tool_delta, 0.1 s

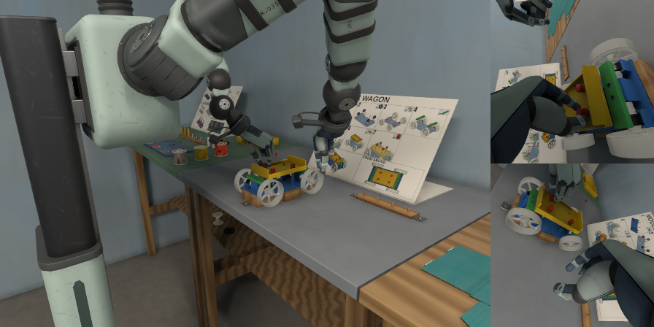R 168 232 738, -1 100 0, 1 0 100, 13, tips 12 21 105, 13 57 105, 5 37 62, -9 34 55. L 45 273 918, 19 93 30, -89 4 46, 3, tips 13 -28 105, 13 -50 106, 5 -36 58, -9 -34 51. Base. Camera 374, -1 28 96, 100 4 0

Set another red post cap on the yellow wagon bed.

R500500500500500500499t500500500i500499500m500500500r500500500 L502501503500500500497t501495499i500504498m500500500r500500500 B500500500
